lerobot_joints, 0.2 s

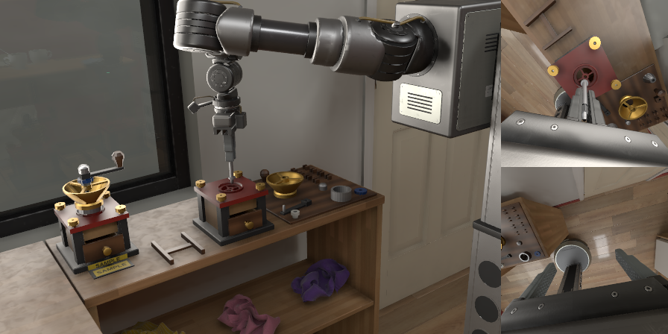R joints 130 40 -115 119 -77 27 166, 454 -282 368, 0 0 -100, 0 -100 0, 110. L joints 117 64 -128 117 -73 5 5, 423 446 206, 0 -1 -100, 71 -70 1, 9. Torso joints 803. Base. Camera -781 1090 674, 81 -47 -35, -52 -85 -5
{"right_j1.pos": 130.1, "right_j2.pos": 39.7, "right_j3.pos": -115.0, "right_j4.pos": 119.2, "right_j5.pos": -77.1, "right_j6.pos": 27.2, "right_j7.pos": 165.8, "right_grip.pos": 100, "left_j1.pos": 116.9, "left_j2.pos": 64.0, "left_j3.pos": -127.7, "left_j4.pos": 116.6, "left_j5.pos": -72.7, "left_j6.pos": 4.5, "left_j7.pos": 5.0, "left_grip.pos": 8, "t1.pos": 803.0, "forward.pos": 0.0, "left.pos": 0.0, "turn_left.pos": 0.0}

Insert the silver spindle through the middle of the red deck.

{"right_j1.pos": 130.1, "right_j2.pos": 39.7, "right_j3.pos": -115.0, "right_j4.pos": 119.1, "right_j5.pos": -77.1, "right_j6.pos": 27.2, "right_j7.pos": 165.8, "right_grip.pos": 100, "left_j1.pos": 116.1, "left_j2.pos": 63.6, "left_j3.pos": -127.9, "left_j4.pos": 115.3, "left_j5.pos": -72.3, "left_j6.pos": 4.0, "left_j7.pos": 4.1, "left_grip.pos": 0, "t1.pos": 803.0, "forward.pos": 0.0, "left.pos": 0.0, "turn_left.pos": 0.0}
